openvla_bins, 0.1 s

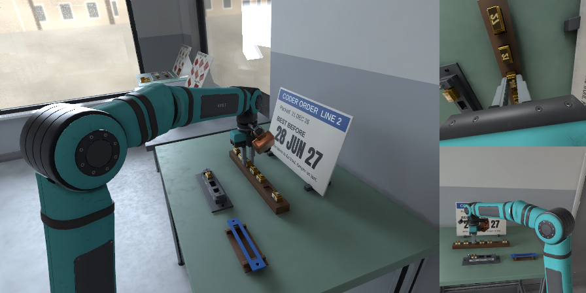R 101 51 938, 7 89 45, 95 -20 25, 17. Camera 524, -7 -89 -45

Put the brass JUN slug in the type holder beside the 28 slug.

126 121 124 128 128 128 1
